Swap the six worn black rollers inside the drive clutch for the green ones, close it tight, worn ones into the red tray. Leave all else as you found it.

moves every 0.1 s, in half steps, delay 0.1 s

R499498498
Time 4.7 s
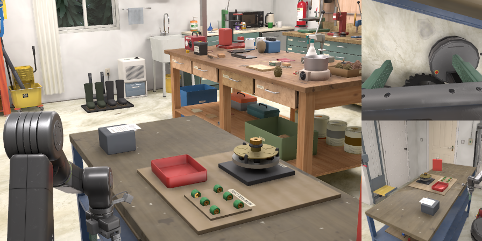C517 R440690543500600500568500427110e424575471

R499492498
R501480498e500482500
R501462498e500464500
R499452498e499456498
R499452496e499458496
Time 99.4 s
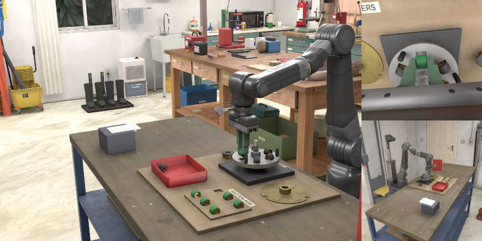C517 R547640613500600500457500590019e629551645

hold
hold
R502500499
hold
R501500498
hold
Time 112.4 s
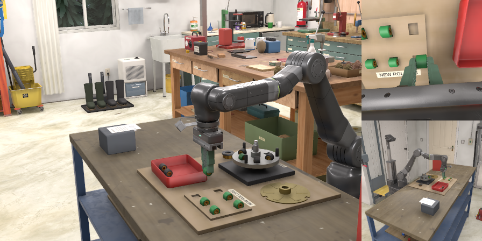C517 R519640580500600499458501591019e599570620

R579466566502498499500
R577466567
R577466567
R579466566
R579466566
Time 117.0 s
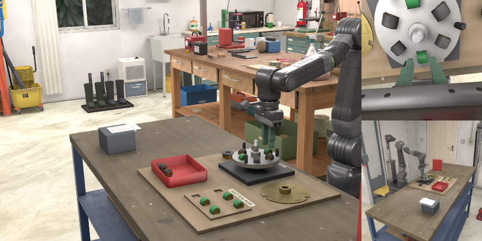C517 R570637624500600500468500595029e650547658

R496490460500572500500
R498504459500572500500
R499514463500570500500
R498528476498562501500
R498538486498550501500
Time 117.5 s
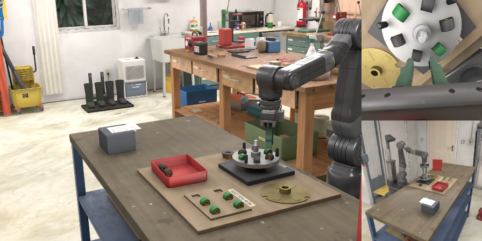C517 R570635614500600501535499594029e647547655

R501536496500530500500
R502530499500510500471
R501516502
hold
hold
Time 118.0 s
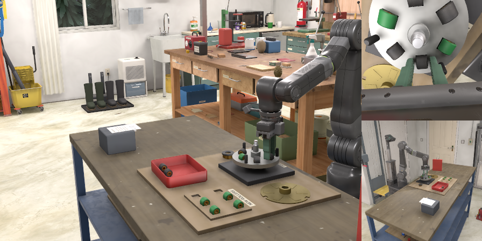C517 R569644612500600500557500582029e644548652

hold
hold
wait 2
R502478499
R500456500
R492442500500496500500
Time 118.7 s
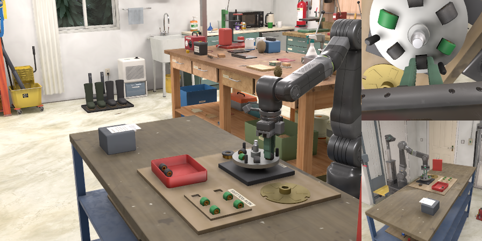C517 R569642612500600500556500583019e644548653

R479440497500492500500
R449456493500488500500
R418478488500486500500
R401500484500484500500
R395514484500482500500
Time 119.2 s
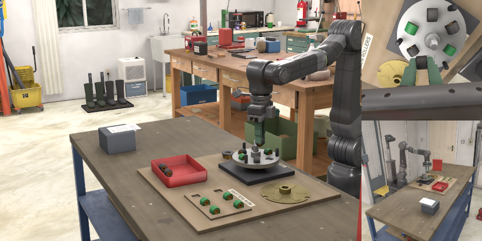C517 R558629610500600500549500587019e639548650

R395518484500480500500
R395518484501482502500
R397520485501482502500
R397520485499482502500
R397518485499482502500
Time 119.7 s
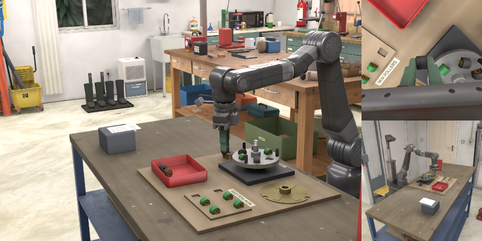C517 R529634605501600501533499594019e614557637

R399518485501482502500
R398520483500482500500
R399520485500482500500
R412522488499484502500
R431526489499486502500
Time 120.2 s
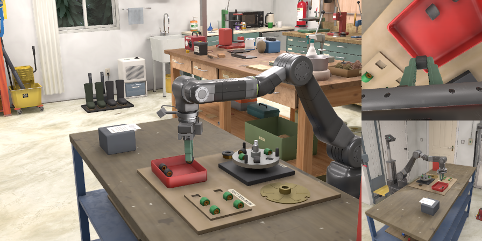C517 R500640600501600501516499599019e588575627

R460540496
R485556500501496502500
R500550500
R504536499500500500510
R502520499
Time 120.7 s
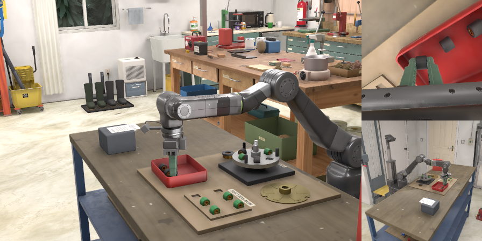C517 R489652599500600500509500600019e579585624

hold
hold
hold
hold
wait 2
R505498503
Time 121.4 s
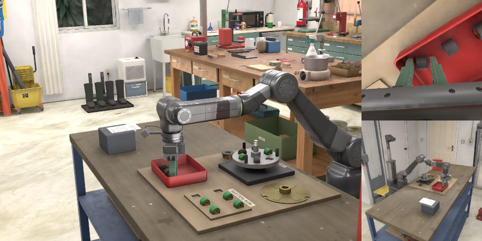C517 R489655598500600500509500600029e578585623

hold
hold
hold
R502476501
R504454499500500500504
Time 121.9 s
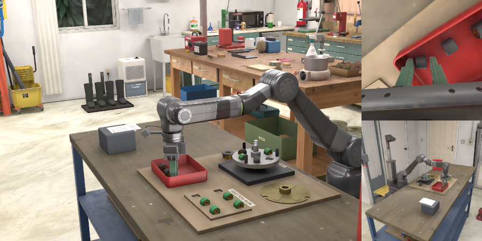C517 R490654599500600500509500600029e578585624

R510454489498496501500
R516466473500492500500
R528480447500486500500
R541492425500480500500
R548496413500478500500
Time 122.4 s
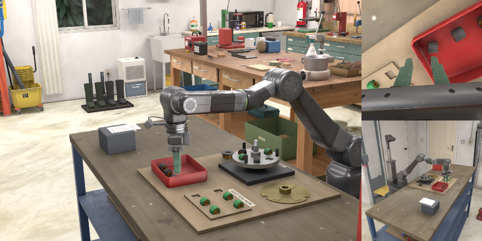C517 R494645590500600500501500600033e581583621

R549498411500478500500
R549500411500476500500
R550500413498476501500
R548500413498478501500
R548500413500478500500
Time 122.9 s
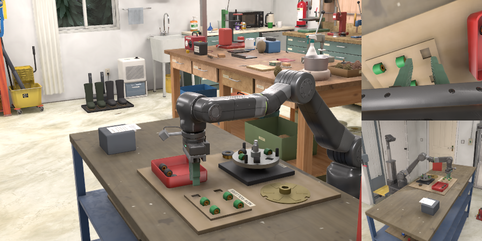C517 R507645565500600500478500598033e589583610

R546502414500478500500
R543500421500478500500
R536498439498484501500
R525498461498488501500
R514498482
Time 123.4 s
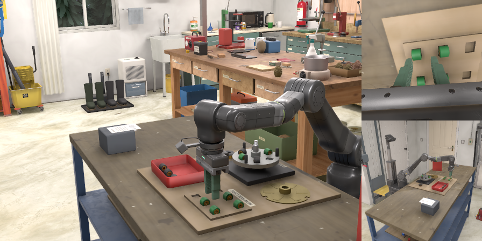C517 R518646544499600500461500592033e594587599

hold
hold
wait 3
R499498504
hold
hold
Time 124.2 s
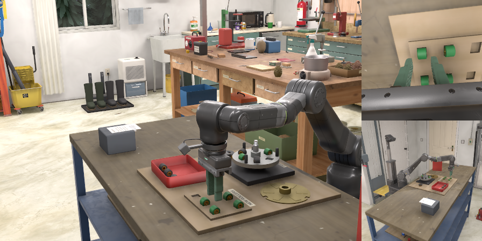C517 R519646542500600500459500591033e594588598

hold
R503522503
R503544503500498500500
R503546503
R503534503
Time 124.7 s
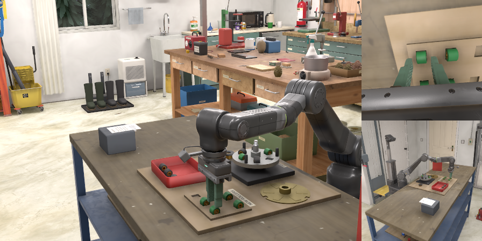C517 R519652542500600500459500591033e594588598

R501516504
hold
hold
R502498501500500500467
hold
hold
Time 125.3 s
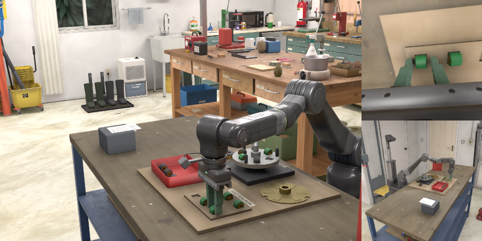C517 R519656542500600500459500591033e594589598

R501498504
hold
hold
hold
hold
R501474504
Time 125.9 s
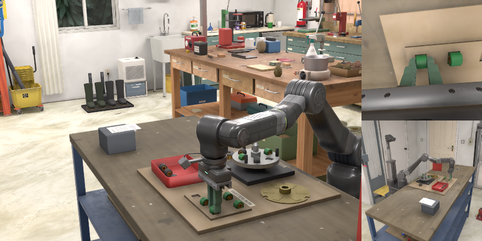C517 R519656542500600500459500591019e594589598

R503450505
R510442514500506500500
R519448526500514500500
R535458549500524500500
R551468569499530498500
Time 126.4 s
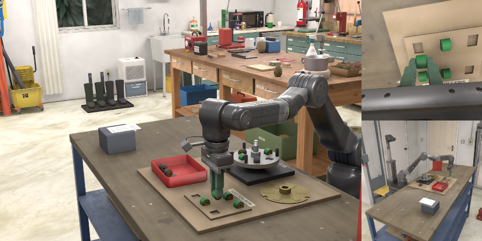C517 R522644546500600500465500594019e596584600

R558476582499532498500
R559484584500534500500
R561486583500534500500
R561486583502532499500
R561486583502532499500
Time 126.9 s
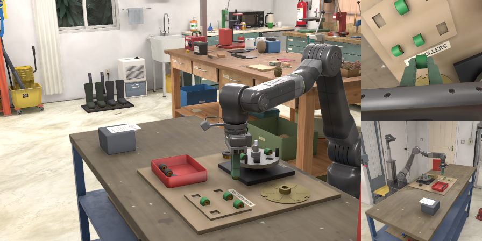C517 R538639568500600499497501600019e611564619

R558488582500534500500
R558486582500534500500
R561486583499534498500
R561488583501532498500
R560488581502532499500
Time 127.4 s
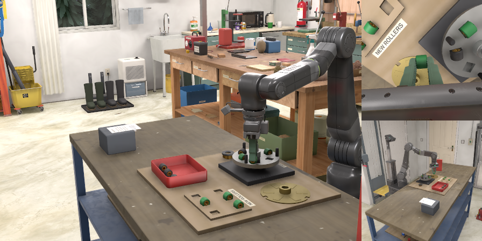C517 R554636591500600499529501596019e628552637

R560488580500532500500
R557492576500532500500
R545502563502526499500
R532510543502518499500
R516522523500510500500
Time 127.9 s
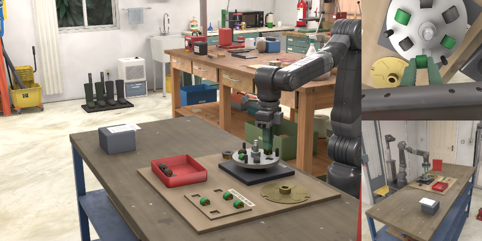C517 R568635610500600500554500584019e644548653

R506530507
R500520500
R500506500
hold
hold
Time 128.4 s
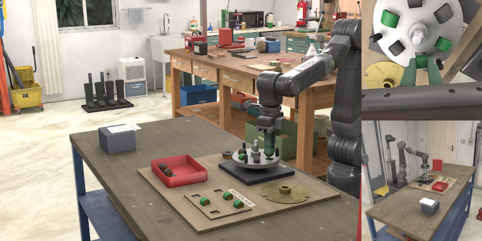C517 R570640612500600500556500583019e645548654

hold
hold
R499500498
hold
R499500498
R500500500
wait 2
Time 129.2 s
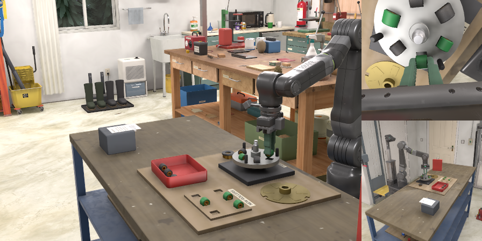C517 R569640612500600500556500583019e645548654

R500506500
R500514500
R502512501
R503506503
R502506501
R500510500
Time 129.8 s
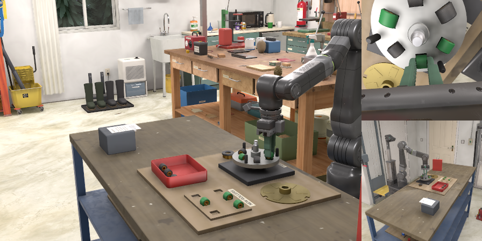C517 R570642612500600500556500583019e645548653

hold
hold
hold
R501500502500500500510
hold
hold
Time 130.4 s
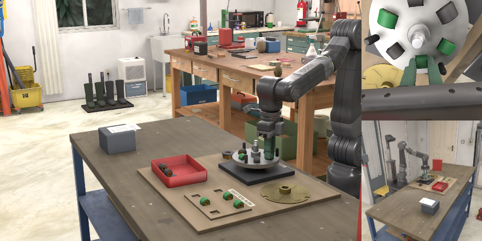C517 R569644612500600500556500583019e644548653

hold
hold
hold
R500472500
R499442502
R487428512
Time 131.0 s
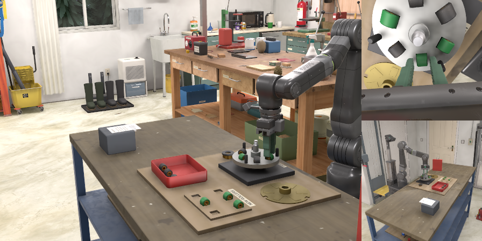C517 R569639612500600500556500583029e645548653

R469430523
R444450539
R427480552
R426514550
R440540540
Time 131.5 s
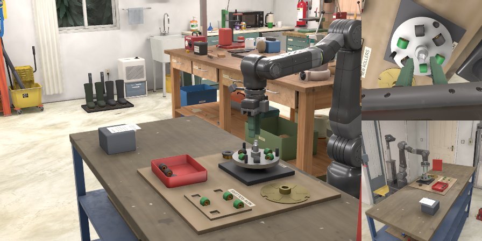C517 R556627621500600500556500583029e642548653

R463558526
R483566513
R497556505
R502536501
R502518501
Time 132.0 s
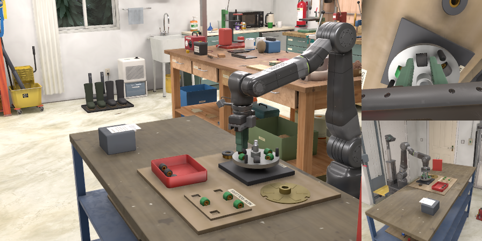C517 R548642626500600500556500583029e632550649

hold
hold
R502498499500500500471
hold
hold
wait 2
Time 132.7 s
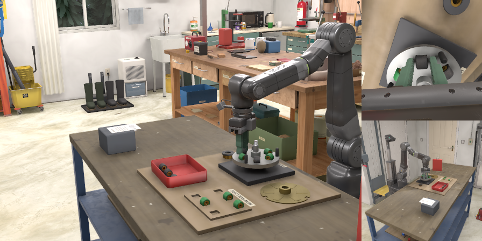C517 R548644626500600500556500583021e631550649

hold
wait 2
R502478501
R501460502
R494456502500498500500
R482462503500494500500
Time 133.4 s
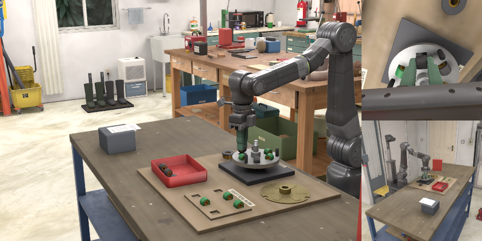C517 R548639626500600500556500583019e632549650

R453480504500486500500
R425498505500480500500
R405510508500476500500
R399514510500474500500
R397516510501472502500
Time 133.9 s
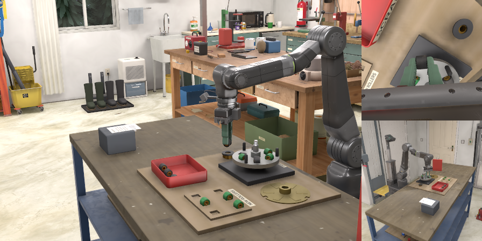C517 R533635627500600500543500590019e620553646

R399516508501472502500
R401516509501472502500
R403518509501474502500
R417520507501478502500
R436526506500482500500
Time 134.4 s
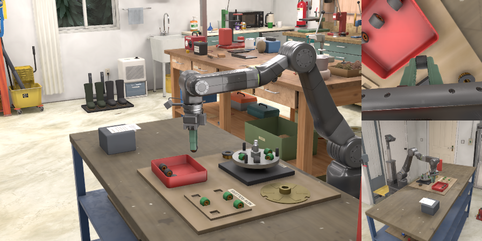C517 R504640629500600500518500598019e595566641

R466540505498488501500
R490554501
R502548499501498502500
R502536499501500502510
R502520499
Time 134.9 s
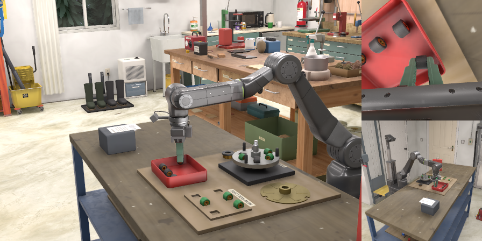C517 R495652630500600500509500600019e585573640

hold
hold
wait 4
R504498501
hold
R504498499
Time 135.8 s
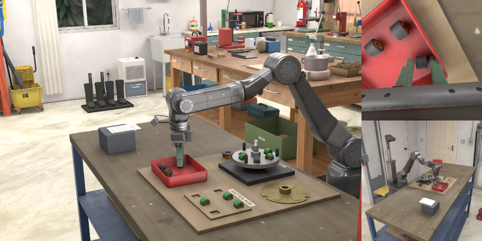C517 R495655630500600500509500600029e584573640

hold
hold
R502474501
R504452499500498500504
R507454486500496500500
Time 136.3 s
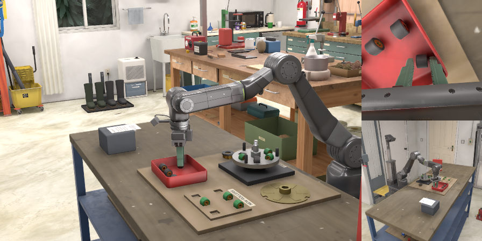C517 R495653630500600500509500600029e585573640

R510468468500494500500
R516480440500488500500
R522488418500484500500
R525496405500482500500
R526500400500480500500
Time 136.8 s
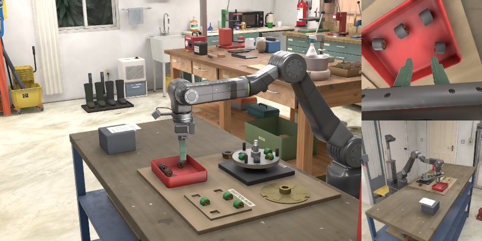C517 R498645618500600500500500600033e588572635

R526500400500480500500
R526500400500480500500
R526500402500480500500
R526500402500480500500
R526500402498480501500
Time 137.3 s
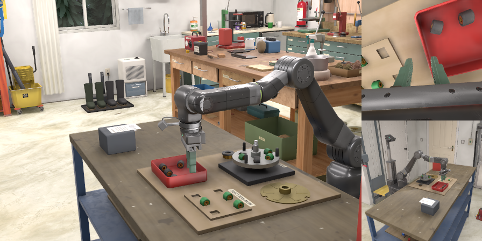C517 R505645590500600501481499598033e591574622

R526500402498480501500
R525500405500482500500
R524500409500482500500
R519500431498486499500
R513498455498490501500
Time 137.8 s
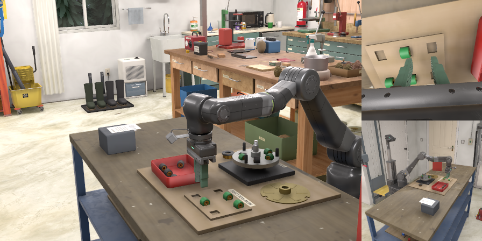C517 R511646562500600501463499593033e592581609

R507498480
hold
hold
hold
hold
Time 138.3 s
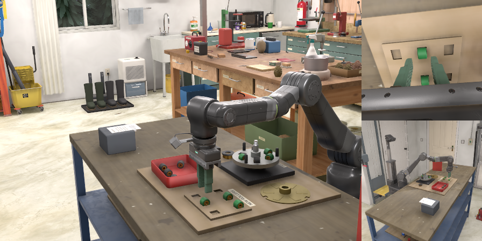C517 R513646556500600500459500591033e592584605

hold
R500498506
hold
hold
hold
R502522501500498500500
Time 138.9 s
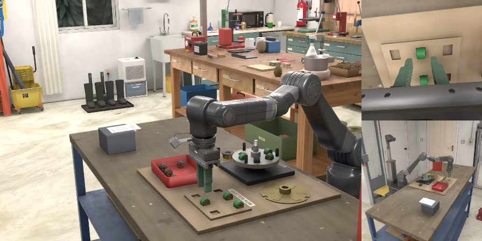C517 R513646556500600500459500591033e592584605

R502544501
R502546501
R502534501
R503516503
hold
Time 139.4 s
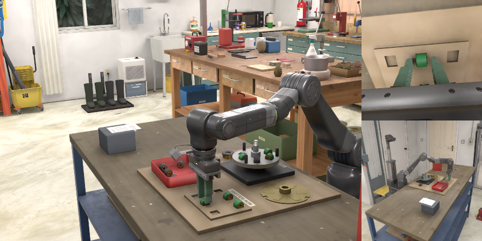C517 R513655556500600500458500591033e592585605

hold
R501498502500500500467
hold
hold
hold
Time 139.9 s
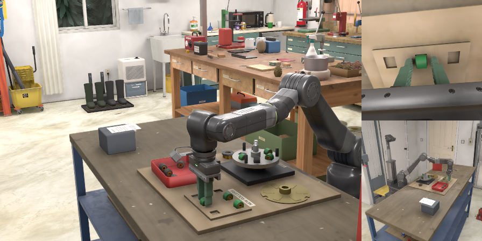C517 R513656556500600500458500591029e591585605

hold
hold
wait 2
R503474503
R503450505
R508446516500506500500
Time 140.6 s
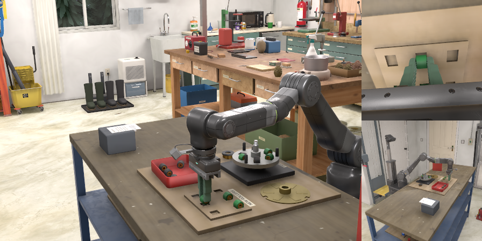C517 R513652556500600500458500591019e592584605

R516458531499514498500
R530466558499524498500
R542470582500534500500
R549474593500538500500
R549478595500538500500
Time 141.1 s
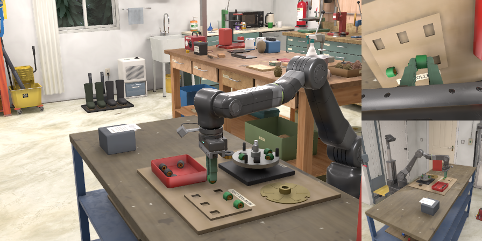C517 R520642570500600500479500598019e599573614

R547480593502538499500
R547478593502538499500
R549478593500538500500
R549480595500538500500
R549480595499536498500
